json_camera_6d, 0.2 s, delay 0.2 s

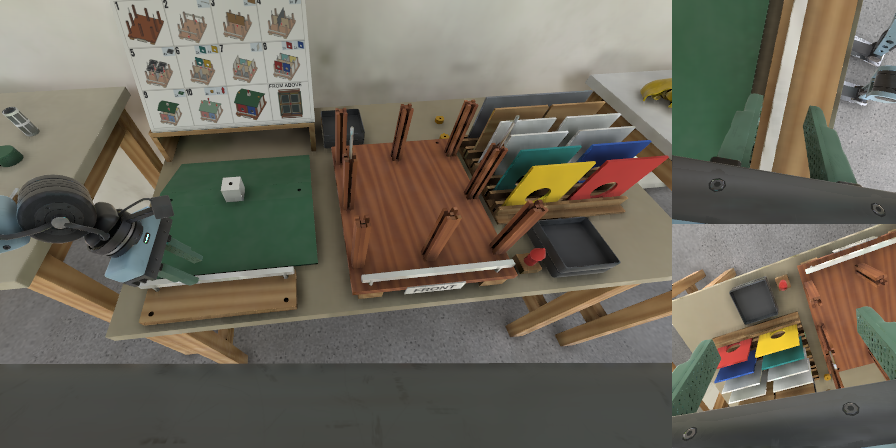R 398 -130 163, 0 56 83, -100 0 0, 110. L -264 81 516, 41 49 77, 11 81 -57, 34. Base. Head 0 56. Camera 1310, 0 -57 -82
{"right": {"position": [0.398, -0.130, 0.163], "rotation": [0.003, 0.826, -0.564, -1.000, 0.002, -0.002], "gripper": 0.110}, "left": {"position": [-0.264, 0.081, 0.516], "rotation": [0.904, -0.321, -0.284, 0.109, 0.813, -0.572], "gripper": 0.034}, "base": [0.000, 0.000, 0.000], "head": [-0.002, 0.970]}

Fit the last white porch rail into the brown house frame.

{"right": {"position": [0.398, -0.130, 0.163], "rotation": [0.003, 0.826, -0.564, -1.000, 0.002, -0.002], "gripper": 0.110}, "left": {"position": [-0.264, 0.100, 0.544], "rotation": [0.904, -0.321, -0.282, 0.110, 0.813, -0.571], "gripper": 0.034}, "base": [0.000, 0.000, 0.000], "head": [-0.002, 0.970]}
